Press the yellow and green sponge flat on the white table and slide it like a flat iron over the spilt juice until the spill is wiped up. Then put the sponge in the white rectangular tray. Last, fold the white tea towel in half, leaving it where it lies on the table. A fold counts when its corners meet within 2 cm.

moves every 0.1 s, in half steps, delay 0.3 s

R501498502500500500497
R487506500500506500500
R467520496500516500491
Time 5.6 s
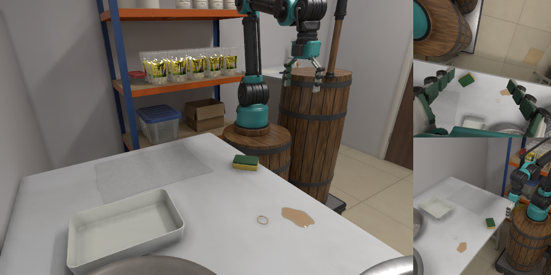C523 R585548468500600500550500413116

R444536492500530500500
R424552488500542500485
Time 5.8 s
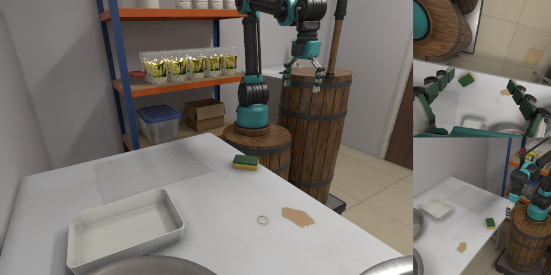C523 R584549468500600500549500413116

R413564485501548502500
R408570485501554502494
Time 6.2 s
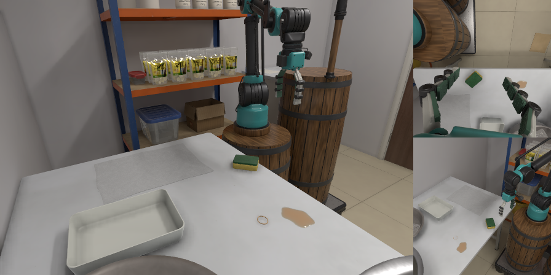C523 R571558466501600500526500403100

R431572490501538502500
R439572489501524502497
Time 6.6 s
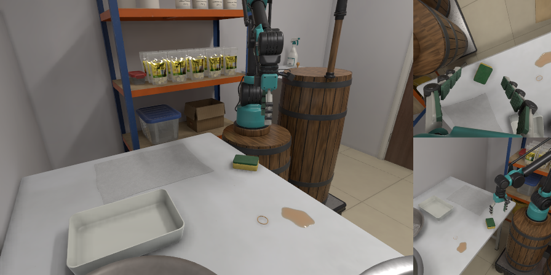C523 R552575463501600500488500401094

R465566495501512502500
R475550496500510500500
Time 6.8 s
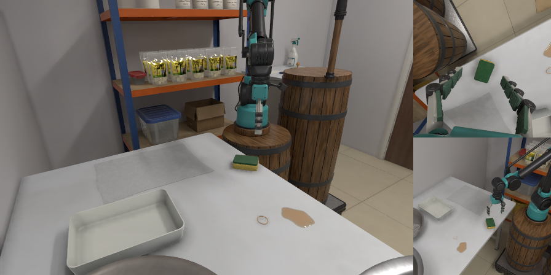C523 R546583462501600500481500402091

R487530498501506502500
hold
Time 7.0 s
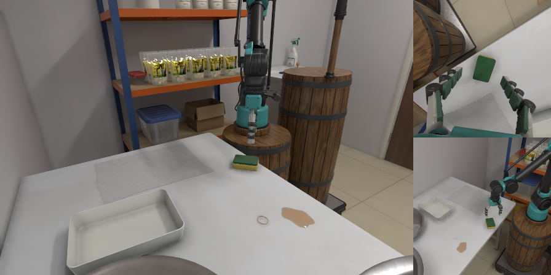C523 R541591461500600500475500403091

hold
hold
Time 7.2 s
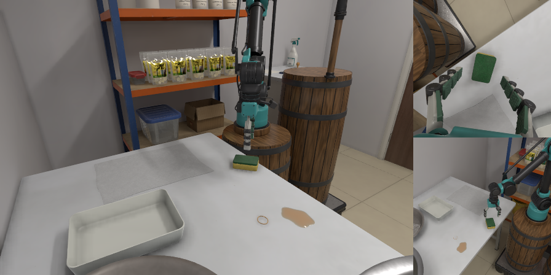C523 R539596460501600500472500404091

hold
hold
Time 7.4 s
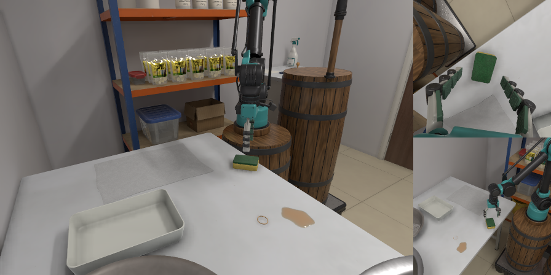C523 R538597460500600500472500404091

R501496502
hold
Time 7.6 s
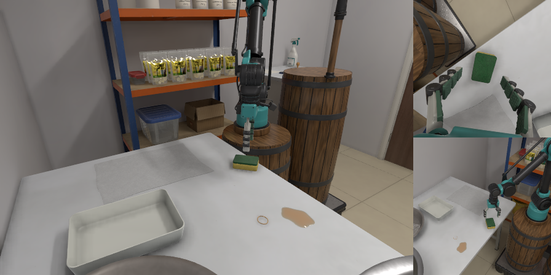C523 R538597460500600500472500404091

hold
R500502500500502500494
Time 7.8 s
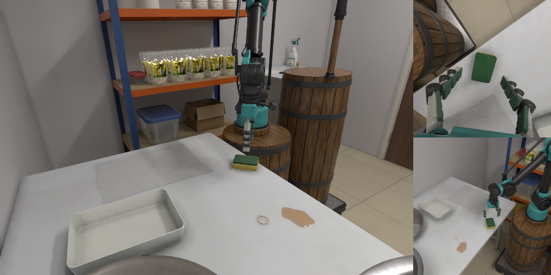C523 R538597460500600500472500404091

R493522498497504499500
R488544496497506499500
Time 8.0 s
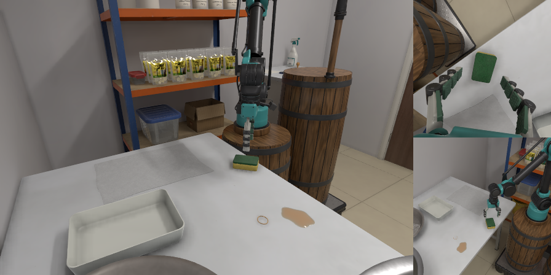C523 R538597461500600500472500404091

R490556495
R494560496500502500500
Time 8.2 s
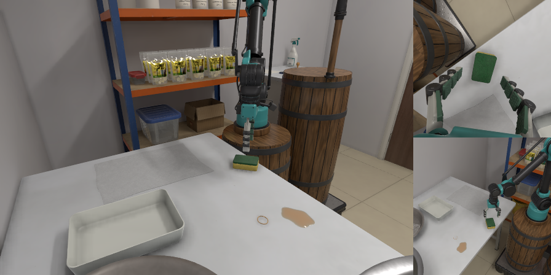C523 R538598460500600500471500404091

R497554499
R499544503
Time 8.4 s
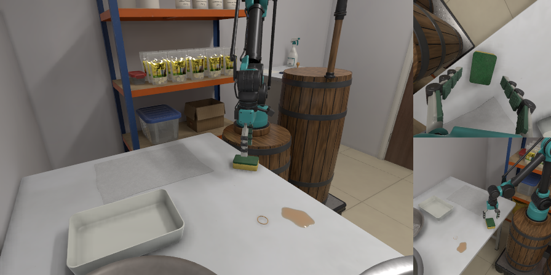C523 R537604460500600499469499405089

R501522502
R501504502
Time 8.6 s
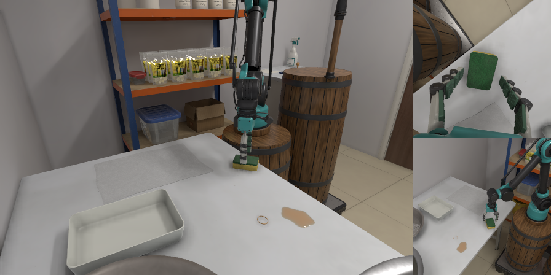C523 R536611459500600499468499405085

hold
R501498502500500500460
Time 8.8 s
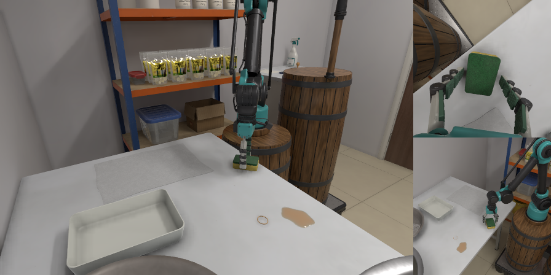C523 R536615459500600499468499405085

R500498500500500500460
R500498500500500500460
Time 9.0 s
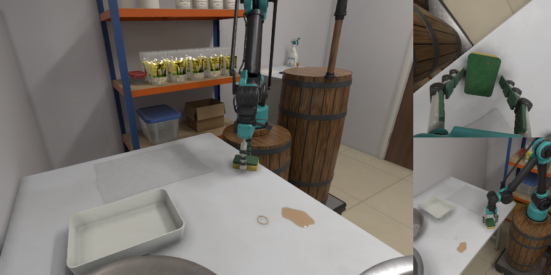C523 R536615459500600499468499405085

hold
hold
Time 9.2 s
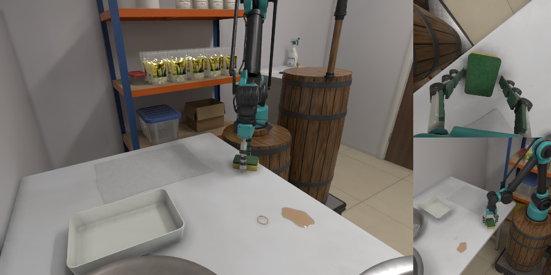C523 R536616459500600499468499405085

R501496502500500500466
hold
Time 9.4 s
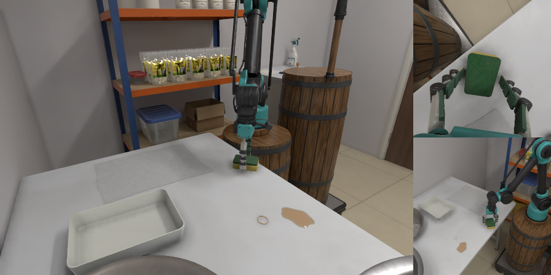C523 R536616459500600499468499405082

hold
hold
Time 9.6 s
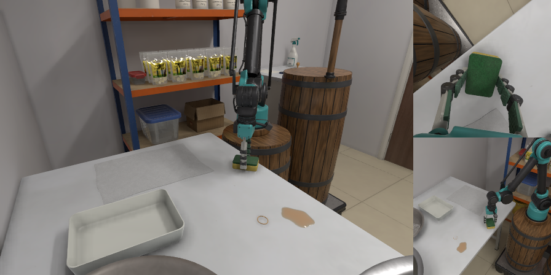C523 R536615459500600499468500405059

R501500502500500500496
hold
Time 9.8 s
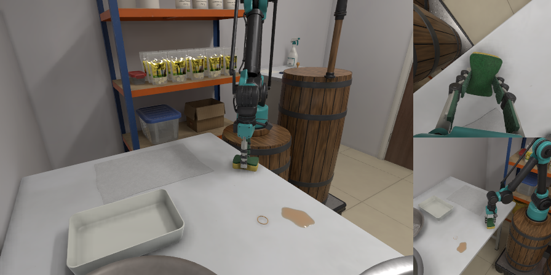C523 R536615459501600499468500405047

hold
R506482485501498502500
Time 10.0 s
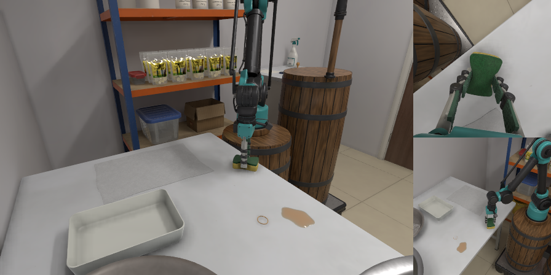C523 R536615459501600499468500405044

R512464466501492502500
R521458444500484500500
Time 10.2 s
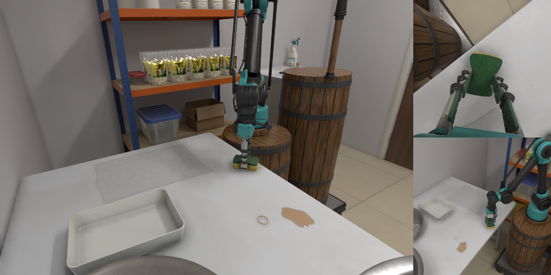C523 R536615459501600500468500405044

R527460423500476500500
R532474407500470500500
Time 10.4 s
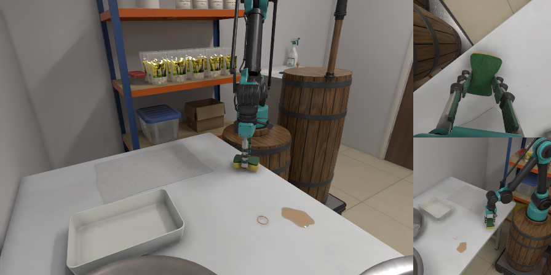C523 R537613457500600500470500405044

R535488397500468500500
R536496395498468501500
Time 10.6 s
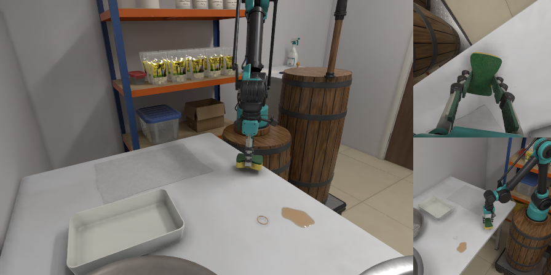C523 R539608450500600500477500403044

R536500395497466499500
R532504402497468499500
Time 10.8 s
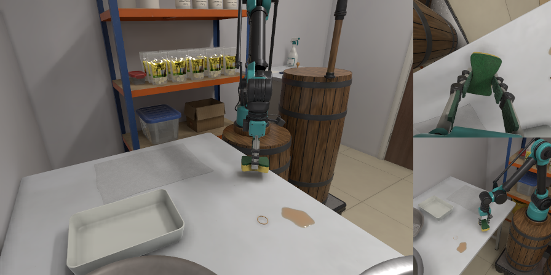C523 R543606439500600501489501401044

R530512414499470498500
R523520431499476498500
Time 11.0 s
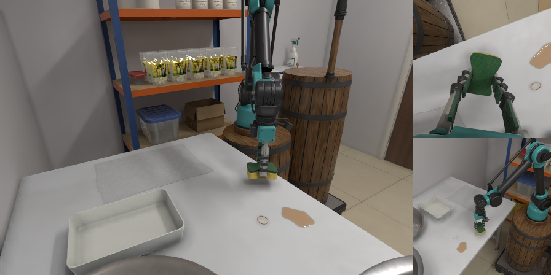C523 R547606427499600501501501400044

R518526447497484499500
R513530464498490501500
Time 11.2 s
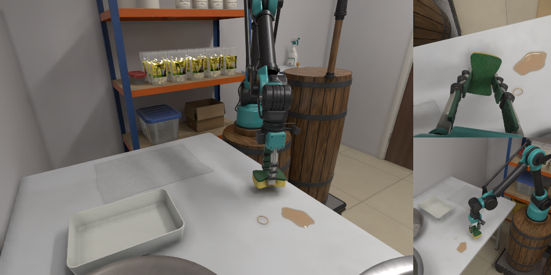C523 R550607417499600501513501401044

R509528476498494501500
R504516488
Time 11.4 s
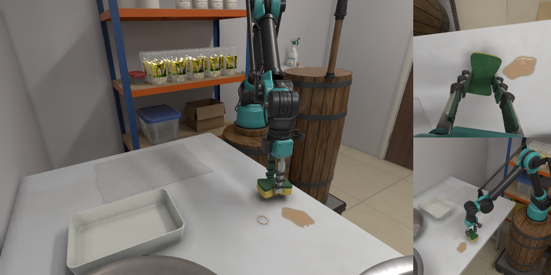C523 R553610409500600501521501402044

hold
R503500501
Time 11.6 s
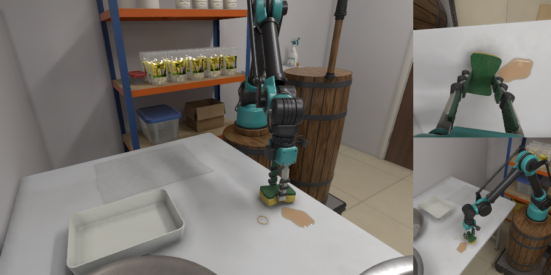C523 R554614406499600501524501403044

hold
hold
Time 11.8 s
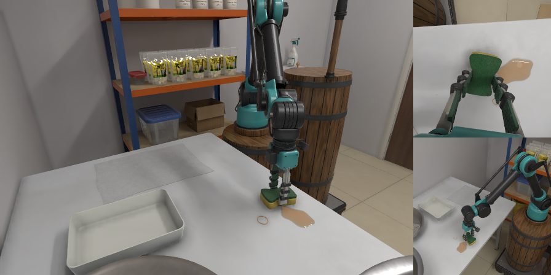C523 R554615405499600501525501403044

hold
R501502502
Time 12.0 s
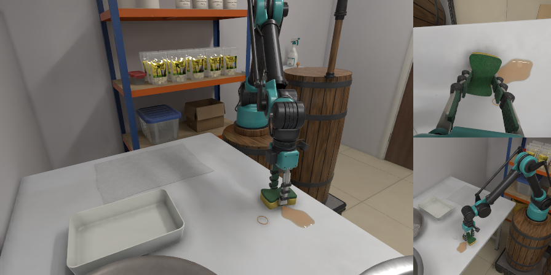C523 R554615405499600500525501403044

R501506502497500499500
hold
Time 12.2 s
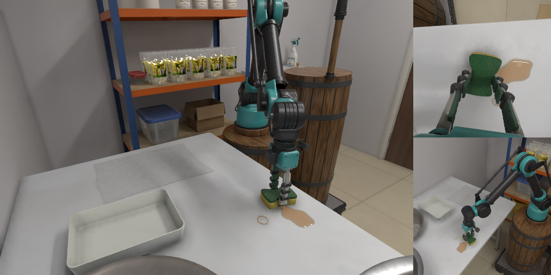C523 R554615405499600500525501403044

R500502500499500498500
R504502488
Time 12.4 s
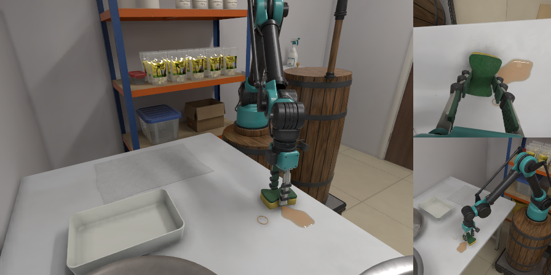C523 R554615404499600500525500403044

R508500474
R510498463
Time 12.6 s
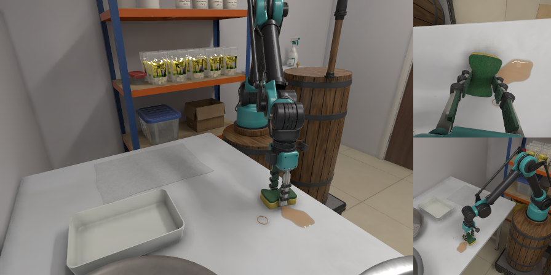C523 R554616405500600500525500403044

R513500458
R514500455
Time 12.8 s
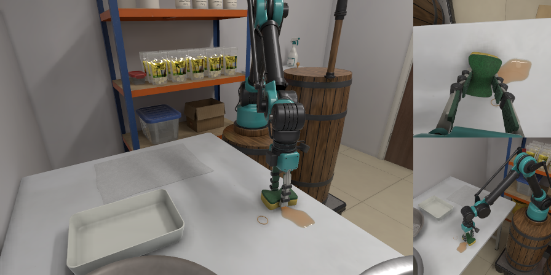C523 R555616403500600500525500403044

R514500453
R514500453
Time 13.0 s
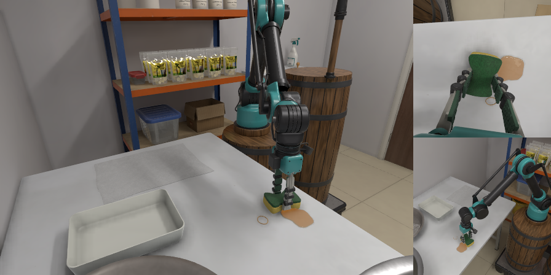C523 R556616398500600500525500403044

R514500453
R514500453
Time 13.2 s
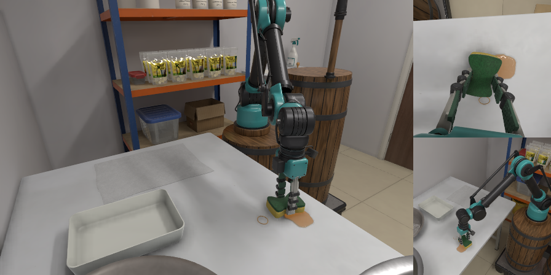C523 R557616393500600501525500403044

R514500453
R514498455
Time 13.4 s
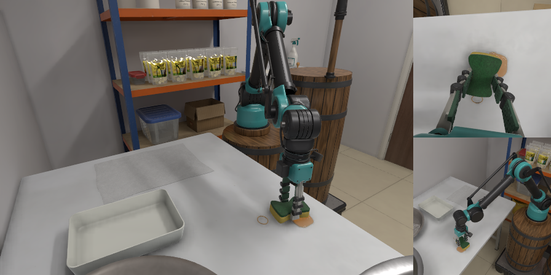C523 R559616388500600501525501403044

R514500455
R517500458
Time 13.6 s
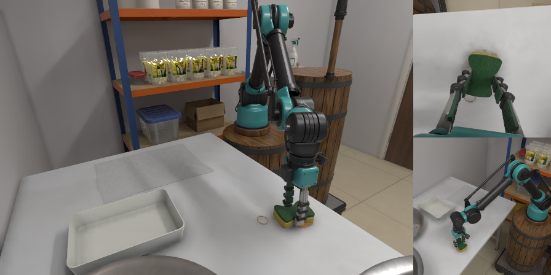C523 R560616383500600501525501403044

R519500470
R511500501
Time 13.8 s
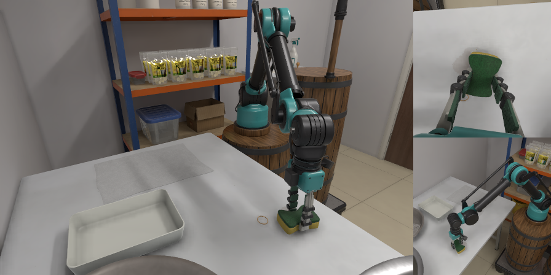C523 R562616378500600501525501403044

R498500530
R490500546
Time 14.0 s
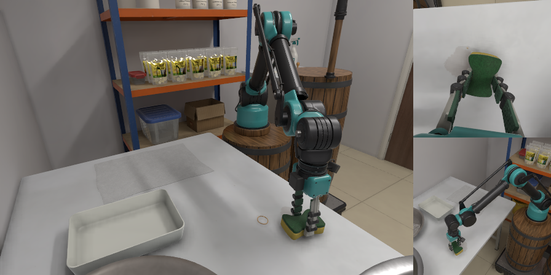C523 R563616374500600501525501403044

R488500551
R486500553
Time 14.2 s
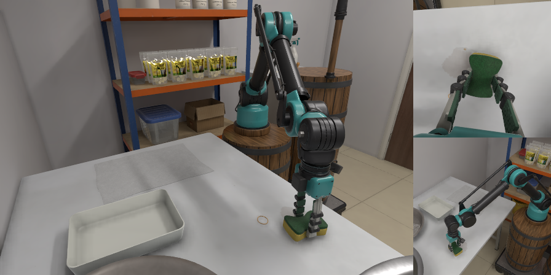C523 R564616375500600500525500403044

R486500553
R486500551
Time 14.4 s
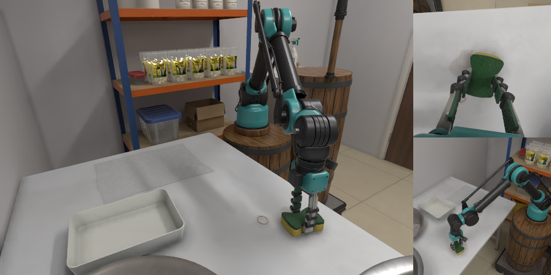C523 R563616379500600499525499403044

R486500551
R486500553
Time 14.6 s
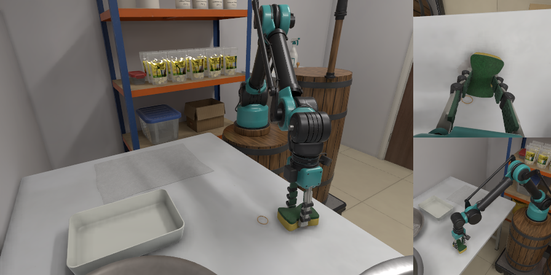C523 R562616385501600499525499403044

R486500553
R486500551
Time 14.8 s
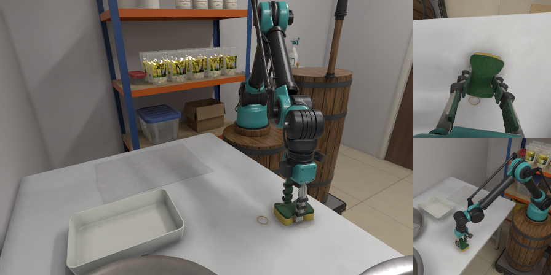C523 R560616389501600499525499403044

R486500551
R486500547
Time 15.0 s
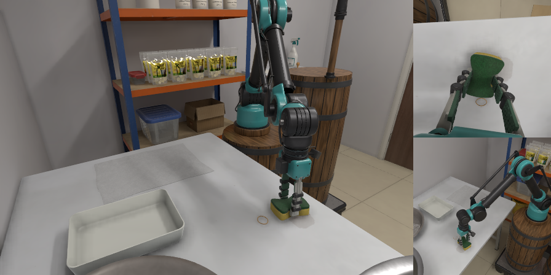C523 R559616395501600499525499403044

R490500539
R494500525
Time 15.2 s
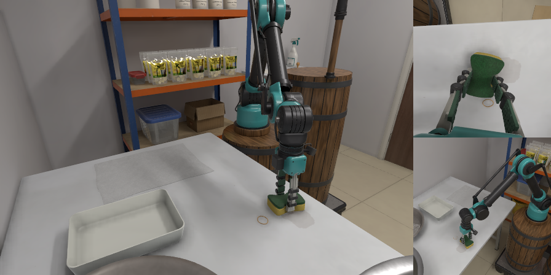C523 R558616400501600499525498403044

hold
hold
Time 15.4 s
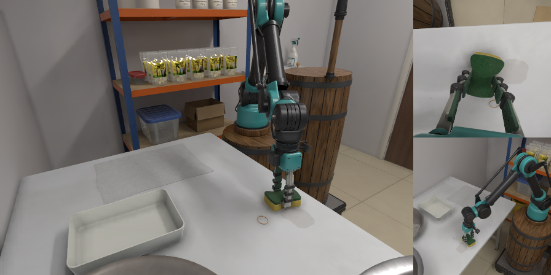C523 R556616404501600499525498403044

hold
R489474499503492501500
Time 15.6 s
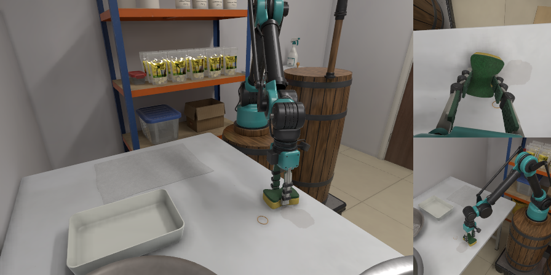C523 R556616406501600499525499403044

R476448498503486501500
R459428493503480501500
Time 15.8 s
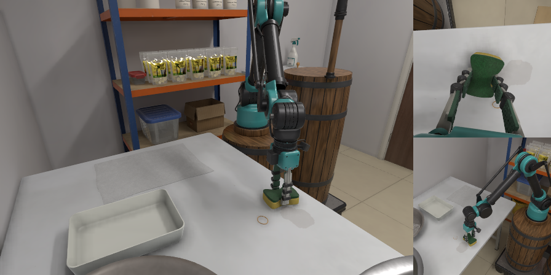C523 R556616406501600499525499403044

R443418488500472500500
R423424480500460500500
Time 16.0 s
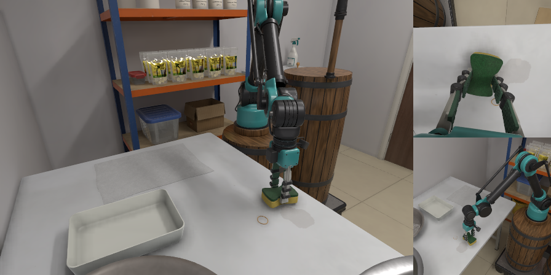C523 R554612405500600500529500404044

R404440473500450500500
R388464469500446500500
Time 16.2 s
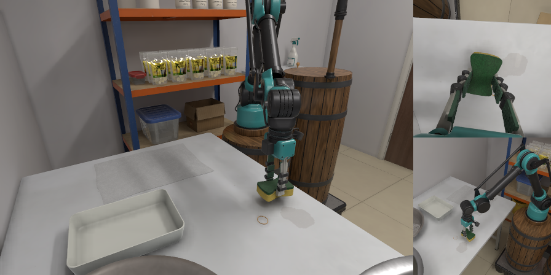C523 R549604404500600501537501407044

R377482468500444500500
R375492467501442502500
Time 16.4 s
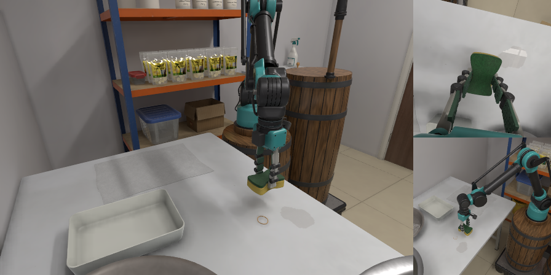C523 R540597401500600501552501415044

R374496465499442503500
R374496465498444501500
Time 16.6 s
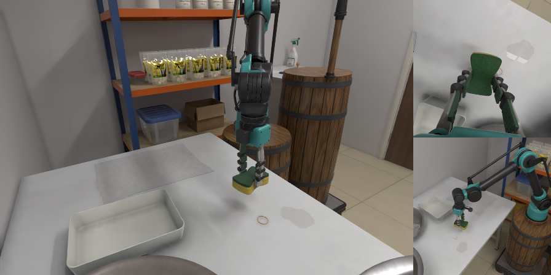C523 R528594398501600501569500427044

R373496467498444501500
R373496467498444501500
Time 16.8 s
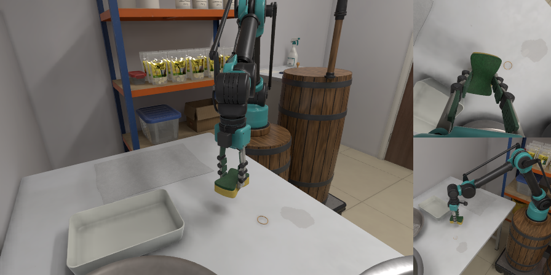C523 R514594394500600502583501444044

R374496465498444501500
R374496465499444503500
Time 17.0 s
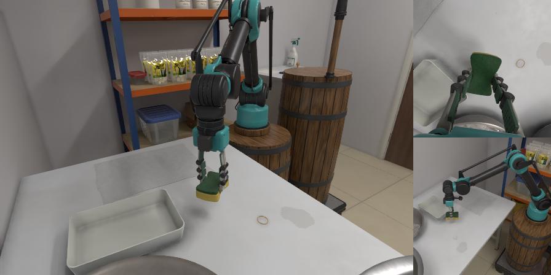C523 R500593390501600501593500463044

R375496467499444503500
R376500466498442501500
